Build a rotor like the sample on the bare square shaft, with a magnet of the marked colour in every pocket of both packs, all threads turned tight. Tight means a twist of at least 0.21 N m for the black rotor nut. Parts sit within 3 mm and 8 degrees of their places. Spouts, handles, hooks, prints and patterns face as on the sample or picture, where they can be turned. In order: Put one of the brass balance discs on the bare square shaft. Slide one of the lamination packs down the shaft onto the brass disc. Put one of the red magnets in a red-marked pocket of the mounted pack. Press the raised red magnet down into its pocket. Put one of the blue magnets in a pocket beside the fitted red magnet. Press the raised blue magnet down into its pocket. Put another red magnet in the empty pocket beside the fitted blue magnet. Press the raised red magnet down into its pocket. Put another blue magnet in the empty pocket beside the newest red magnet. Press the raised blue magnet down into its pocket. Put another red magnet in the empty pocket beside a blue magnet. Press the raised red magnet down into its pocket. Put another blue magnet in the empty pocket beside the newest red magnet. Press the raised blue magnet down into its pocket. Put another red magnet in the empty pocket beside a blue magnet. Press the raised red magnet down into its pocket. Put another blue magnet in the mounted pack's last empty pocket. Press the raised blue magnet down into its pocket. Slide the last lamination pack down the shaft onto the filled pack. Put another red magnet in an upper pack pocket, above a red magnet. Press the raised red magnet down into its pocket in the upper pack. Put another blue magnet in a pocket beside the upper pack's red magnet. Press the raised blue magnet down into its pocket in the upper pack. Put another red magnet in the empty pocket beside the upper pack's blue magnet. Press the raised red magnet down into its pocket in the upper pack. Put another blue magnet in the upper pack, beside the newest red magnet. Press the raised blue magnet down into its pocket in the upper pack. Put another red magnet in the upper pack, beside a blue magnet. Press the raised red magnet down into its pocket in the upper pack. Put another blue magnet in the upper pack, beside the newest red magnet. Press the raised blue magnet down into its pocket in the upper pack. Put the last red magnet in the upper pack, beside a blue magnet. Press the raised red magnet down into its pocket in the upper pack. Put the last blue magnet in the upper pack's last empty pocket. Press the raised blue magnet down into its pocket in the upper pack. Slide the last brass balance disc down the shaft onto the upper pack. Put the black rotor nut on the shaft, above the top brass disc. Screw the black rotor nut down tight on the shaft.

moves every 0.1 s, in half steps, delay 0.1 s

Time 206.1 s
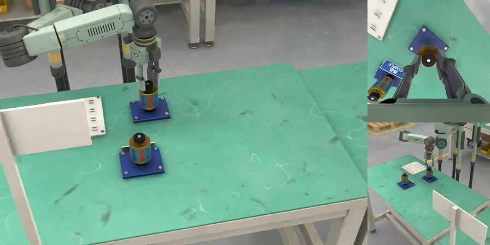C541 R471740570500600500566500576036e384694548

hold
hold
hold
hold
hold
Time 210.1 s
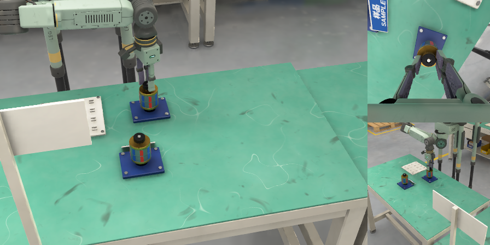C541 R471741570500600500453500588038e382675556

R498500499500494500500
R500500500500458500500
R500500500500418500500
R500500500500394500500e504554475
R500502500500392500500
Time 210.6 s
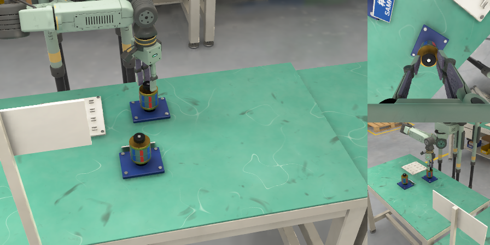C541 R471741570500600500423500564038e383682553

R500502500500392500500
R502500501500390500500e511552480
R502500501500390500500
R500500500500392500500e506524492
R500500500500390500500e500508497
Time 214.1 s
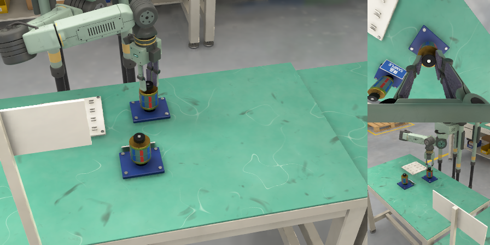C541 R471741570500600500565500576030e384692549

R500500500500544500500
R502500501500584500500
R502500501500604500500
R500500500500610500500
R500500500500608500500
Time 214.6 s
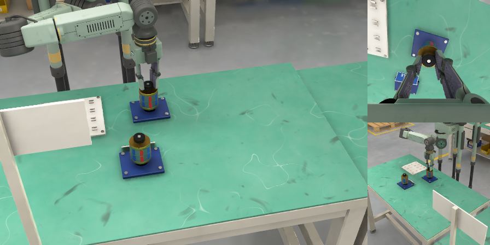C541 R471741570500600500593500536030e383686551

R500500500500608500500e495480509
R500500500500610500500e498492503
R500500500500608500500e500504497
R502500501498610499500e499496502
R500500500500610500500e500502500
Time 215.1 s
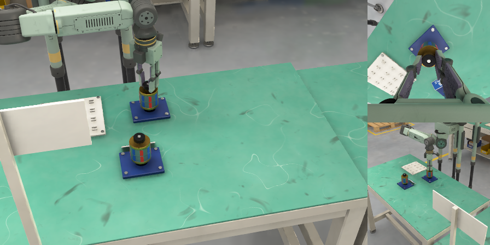C541 R471741570500600500576500435030e382681553

R500500500500610500500e500508497
R500500500500610500500e501504498
R500500500500610500500e501502498
R500500500500610500500e500496503
R500500500500608500500e499498502
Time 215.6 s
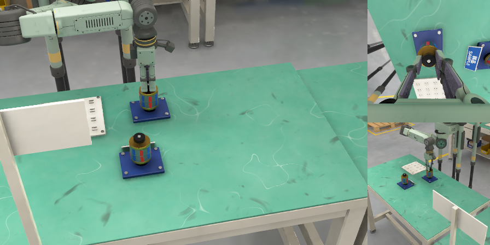C541 R471741570500600500499500400030e382681553

R500500500500608500500e500494503
R502500501500610500500e501500498
R502500501500612500500e502496501
R500500500500608500500e502510497
R500500500500610500500e502498501
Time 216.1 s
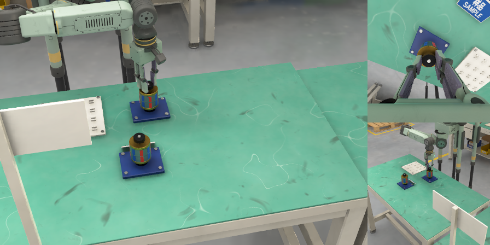C541 R471741570500600500417500445030e382681553

R500500500500608500500e504504498
R502500501500610500500e502494501
R502500501500610500500e502504497
R502500501500608500500e500490503
R502500501500608500500
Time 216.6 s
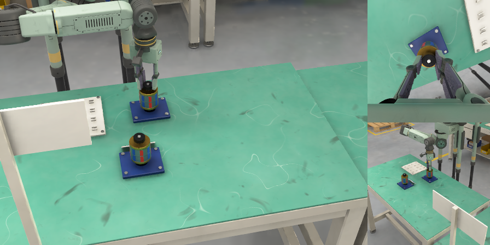C541 R471741570500600500408500539030e382681553

R502500501500604500500
R502500501500566500500e499470514
hold
hold
R502500501500500500500
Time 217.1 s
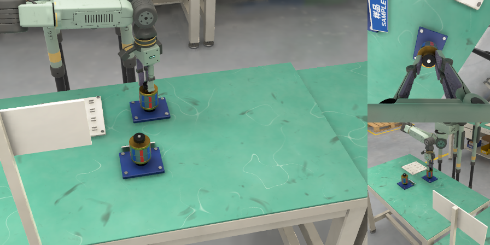C541 R471741570500600500453500588030e382674556

hold
hold
R502500501501498498510
R502500501501498498508
hold
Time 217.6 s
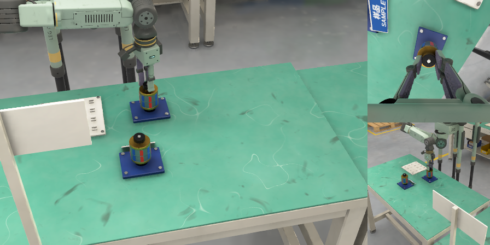C541 R471741570500600500453500588031e382674556

hold
R498500499499492502500
R500500500499456502500
R500500500500418500500
R500500500500398500500e503552477
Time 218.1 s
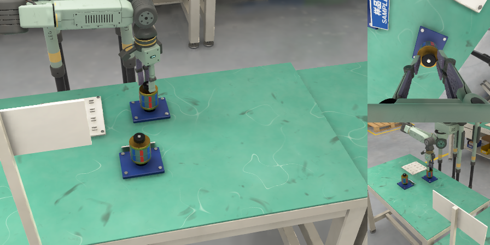C541 R471741570500600500442500582038e382676555

R500500500500394500500
R500500500500390500500
R500500500500390500500e511552480
R500500500500392500500
R502500501500392500500
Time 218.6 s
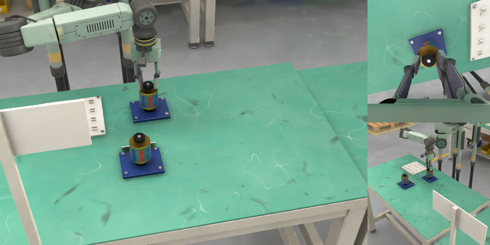C541 R471741570500600500400500500038e383689550

R500500500499390502500e507512495
R500500500499392502500
R499500502500392500500e498492503
R500500500500390500500
R498500499500390500500e498494503
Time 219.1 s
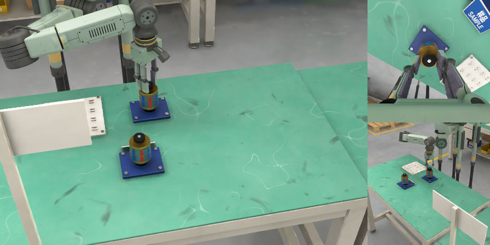C541 R471741570500600500443500418038e385694548

R500500500500390500500e500502500
R500500500500392500500e498490503
R500500500500390500500e502496501
R500500500500392500500e501506498
R500500500500390500500e502498501
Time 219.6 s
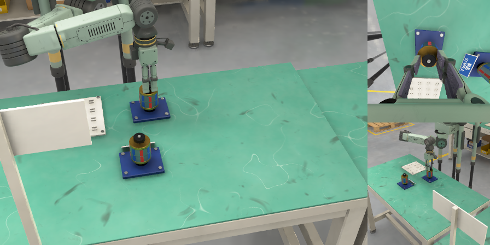C541 R471741570500600500536500407038e385693548

R500500500500390500500
R499500502500392500500e499498502
R500500500500392500500e500502500
R498500499499390502500e498488503
R500500500500392500500e500500500
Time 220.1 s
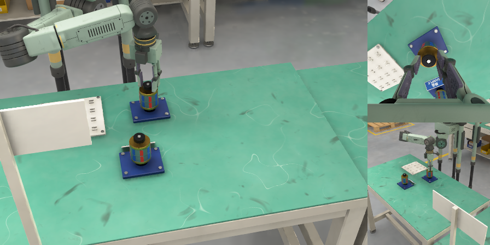C541 R471741570500600500599500488038e385694548

R500500500500394500500e500500500
R500500500500390500500e501504498
R500500500500398500500
R500500500500436500500
R501502498500474500500
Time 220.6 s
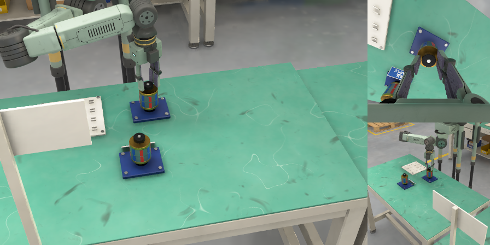C541 R471741570501600500569500572038e385697547

hold
R500500500
R500500500500502500482
hold
R500500500
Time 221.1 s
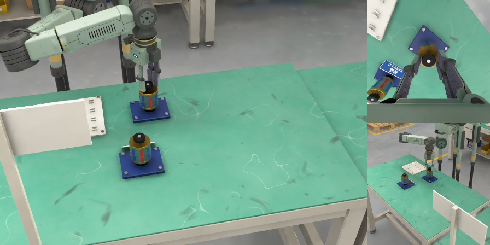C541 R471741570500600500566500575035e385697547

hold
hold
hold
hold
hold
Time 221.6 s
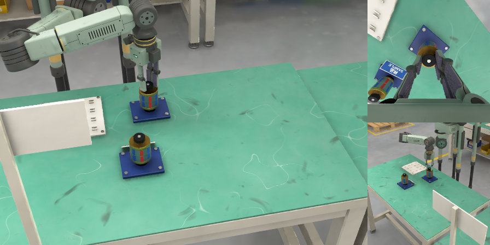C541 R471741569500600500566500575030e385697547

R500500503500506500500
R500500503500542500500
R500500503500582500500
R500500503500604500500
R500500503500610500500e489444520
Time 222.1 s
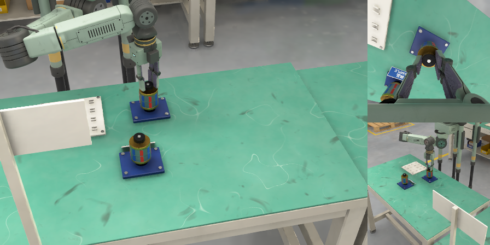C541 R471741570500600500589500546030e384691549

R500500503500612500500
R502500501500612500500
R502500501500608500500e497472510
R502500501500610500500e499486504
R502500501500608500500e500498500
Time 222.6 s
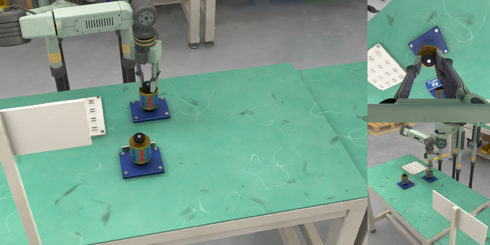C541 R471741570500600500592500460030e382682553

R502500501500608500500e497496500
R502500501501608498500e500502500
R502500501500610500500e497496500
R502500501500610500500e500500500
R502500501500608500500e497498500
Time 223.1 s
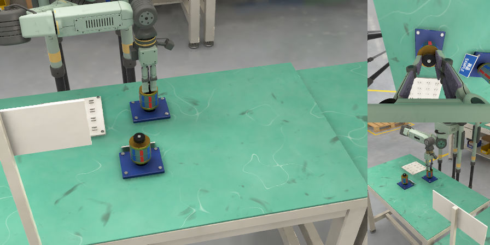C541 R471741570500600500509500400030e383681553

R502500501500608500500e501502498
R502500501498608499500e497498500
R502500501498608499500e500508497
R500500500500608500500e502498501
R500500500500610500500e501504498
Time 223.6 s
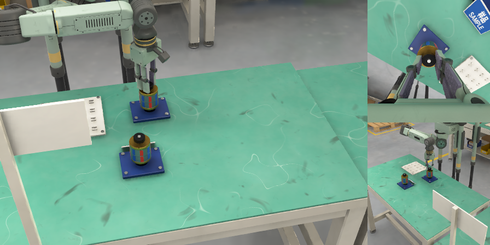C541 R471741570500600500423500437030e382681553

R500500500500610500500e500494503
R500500500500608500500e501504498
R500500500500608500500e500492503
R500500500500610500500e500504497
R500500500500610500500e500492503
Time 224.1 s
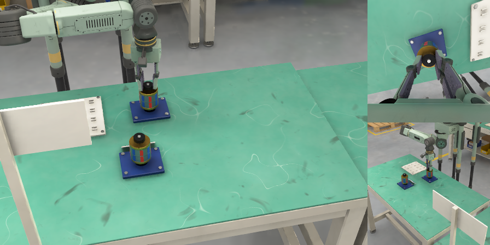C541 R471741570500600500404500528030e383681553

R500500500500608500500
R500500500500602500500
R500500500500566500500
R500500500500526500500e499492504
hold
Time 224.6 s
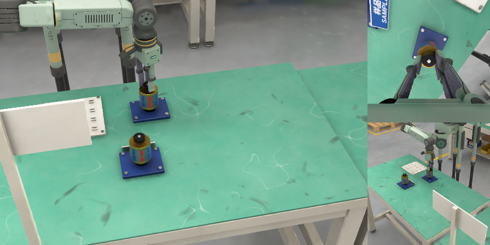C541 R471741570500600500450500587030e382674556

hold
R500500500500500500510
R500500500500500500508
hold
hold
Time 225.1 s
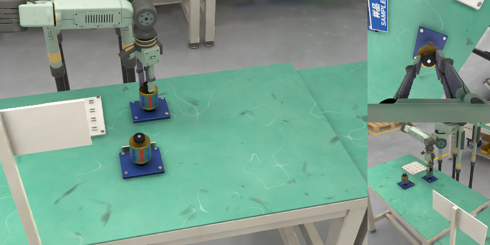C541 R471741570500600500452500588038e382674556

R500500500500492500500
R500500500500456500500
R500500500500418500500
R500500500500396500500e504554475
R500500503500390500500
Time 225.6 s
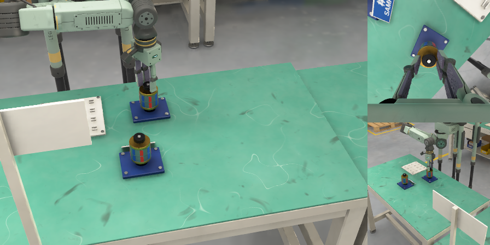C541 R471741570500600500423500563038e382681553

R500500500500390500500
R500500500500390500500
R500500500500392500500e512552482
R500500500500394500500
R500500500500390500500e504514495
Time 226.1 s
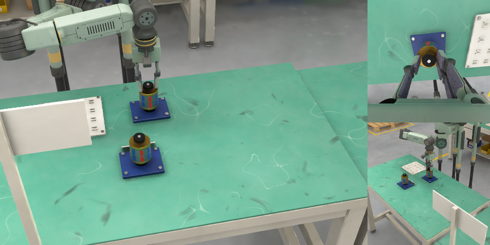C541 R471741570500600500404500472038e384694548

R500500500499390502500
R499500502499392502500e500496500
R500500500500390500500e500502500
R500500500500392500500e501506498
R500500500500392500500e500500500
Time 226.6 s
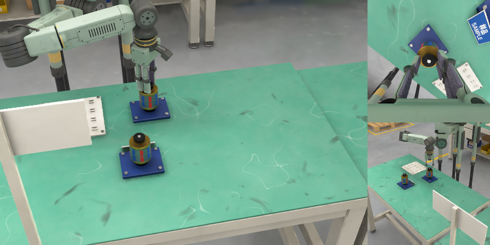C541 R471741570500600500460500408038e385694548

R500500500500392500500e499496502
R500500500500390500500e495490503
R500500500500392500500
R500500500500390500500e499498502
R500500500502390501500e498502499
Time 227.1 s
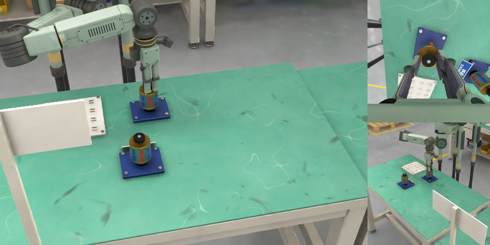C541 R471741570500600500561500421038e385695548

R498500499500392500500e499498502
R500500500500390500500e500500500
R500500500500392500500e498490503
R500500500500392500500e499496502
R500500500500394500500e502510497
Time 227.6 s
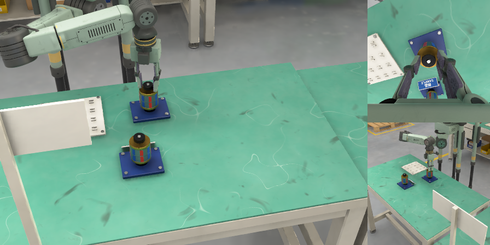C541 R471741570500600500600500506038e384694548

R500500500500390500500e503500500
R500500500500398500500
R500500500500434500500
R500500500500472500500
hold
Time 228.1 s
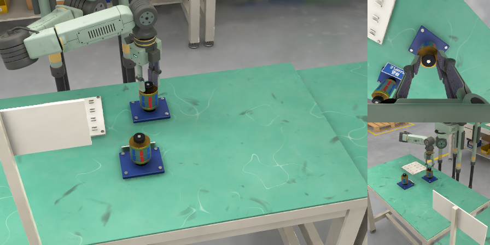C541 R471741570500600500568499573038e385696548

R500500500
R500500500500502500482
hold
hold
hold
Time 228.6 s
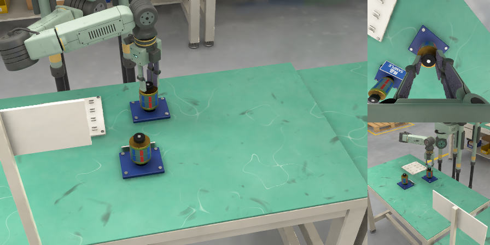C541 R471741570500600500567500574031e385696548

hold
hold
hold
hold
R500500500500506500500
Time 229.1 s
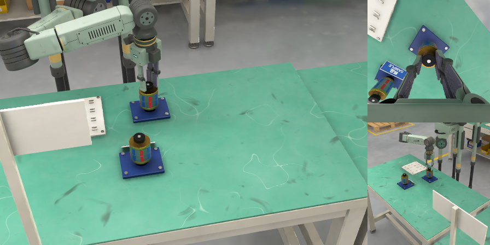C541 R471741570500600500567500574030e385696548

R500500500500544500500
R500500500500586500500
R500500503500608500500e489448517
R500500503500612500500
R500500503500614500500
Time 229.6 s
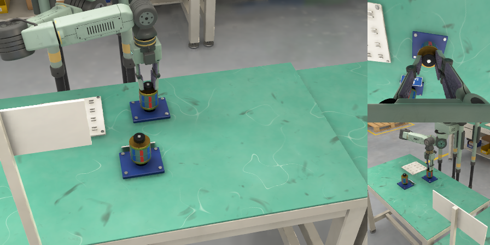C541 R471741570500600500597500523030e383690550

R502500501500614500500
R502500501500614500500e500474510
R502500501500612500500e500492503
R502500501500612500500e502506497
R502500501500616500500e500498500
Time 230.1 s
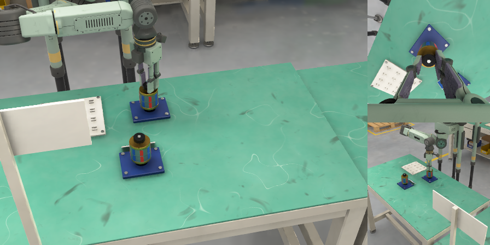C541 R471741570500600500564500423030e382681553

R502500501500614500500e498500499
R502500501500612500500e498506496
R502500501500614500500e500504497
R502500501500612500500e501502498
R502500501500614500500e499496502
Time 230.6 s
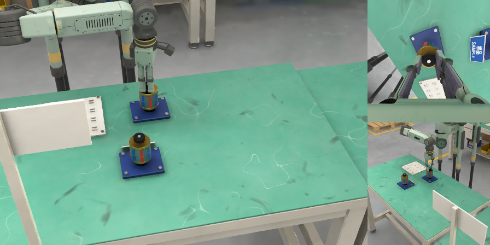C541 R471741570500600500468500405030e383681553

R502500501500614500500e500500500
R502500501500616500500e499496502
R502500501500614500500e501508496
R502500501500614500500e500498500
R500500500500608500500e500506497
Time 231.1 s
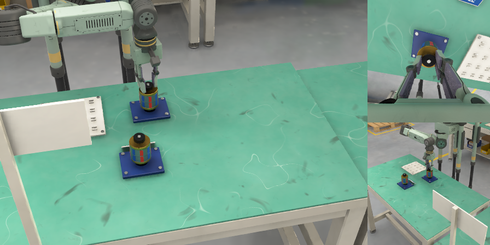C541 R471741570500600500403500476030e382681553

R502500501500590500500e501502498
R502500501500566500500
R502500501500538500500
R500500500500522500500
hold
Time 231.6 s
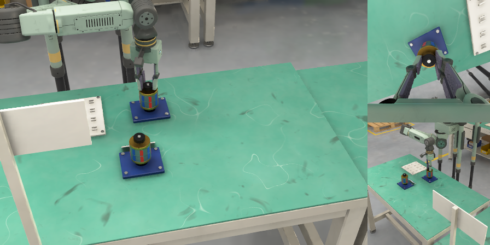C541 R471741570500600500404500526030e382679554

hold
R500500500500502500510
hold
hold
hold
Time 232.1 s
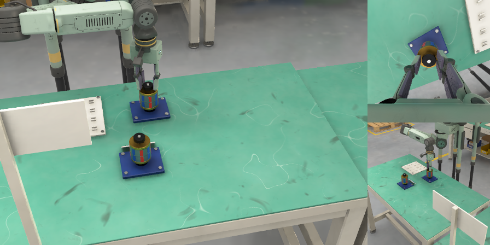C541 R471741570500600500404500528040e382679554

hold
hold
R500474500500500500535
R500446500
R500422503e503496500
R500416503e510510490
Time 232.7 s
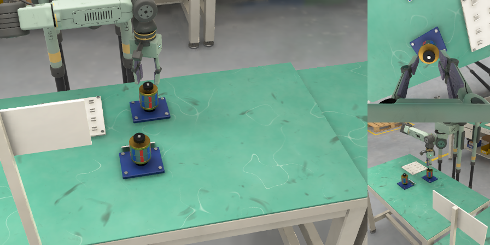C541 R471732570500600500404500528054e382677555

R500420500e509500495
R498438499
R500464500
hold
hold
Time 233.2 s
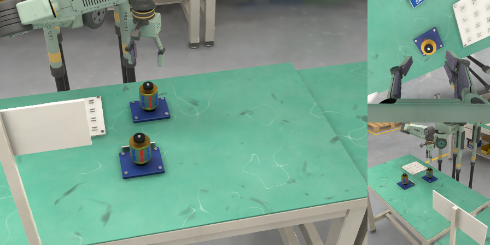C541 R471719570500600500404500528075e384676555

hold
hold
hold
hold
hold
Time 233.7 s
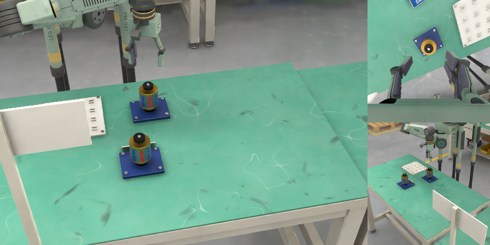C541 R471719570500600500404500528075e384675555

hold
hold
hold
hold
hold
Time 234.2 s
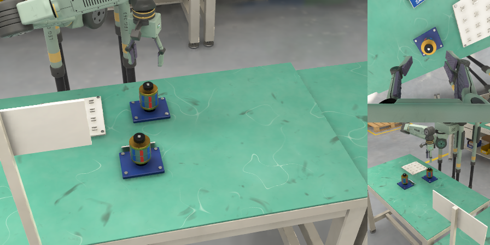C541 R471719570500600500404500528075e384675555

done
